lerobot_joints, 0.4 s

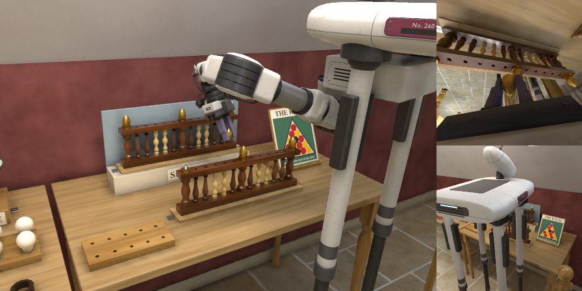R joints -84 112 90 118 51 97 -49, 540 138 233, -40 -13 -91, 29 -96 1, 26. Torso joints 630. Base. Camera -283 897 635, 70 -61 -36, -65 -76 3
{"j1.pos": -84.2, "j2.pos": 111.9, "j3.pos": 89.6, "j4.pos": 117.9, "j5.pos": 51.1, "j6.pos": 96.5, "j7.pos": -48.5, "grip.pos": 24, "t1.pos": 629.7, "forward.pos": 0.0, "left.pos": 0.0, "turn_left.pos": 0.0}

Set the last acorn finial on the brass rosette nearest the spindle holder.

{"j1.pos": -94.0, "j2.pos": 111.0, "j3.pos": 93.5, "j4.pos": 109.6, "j5.pos": 51.4, "j6.pos": 95.4, "j7.pos": -51.8, "grip.pos": 0, "t1.pos": 629.8, "forward.pos": -0.2, "left.pos": -0.1, "turn_left.pos": 0.0}
